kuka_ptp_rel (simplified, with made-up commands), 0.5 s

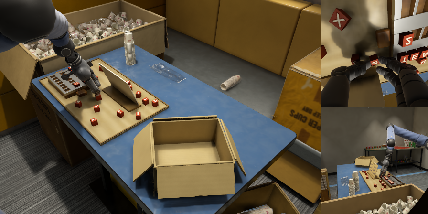R joints 11 114 -27 129 -53 -13 89, 535 -663 793, 35 -21 -91, 80 58 18, 15, tips 0 -20 176, 15 19 178, -15 15 177. Torso joints 485. Base. Camera -432 -1117 1492, 77 13 -62, 16 -99 0

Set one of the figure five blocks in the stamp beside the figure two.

PTP_REL {A1 1.54, A2 1.75, A3 0.80, A4 -0.78, A5 0.68, A6 8.06, A7 -12.84}
GRIP(0.2)
SET_thumb({thumb_x 0.0, thumb_y 5.2, thumb_z -1.0})
SET_index({index_x 0.0, index_y -5.5, index_z -1.0})
SET_middle({middle_x 0.0, middle_y -4.1, middle_z -0.2})
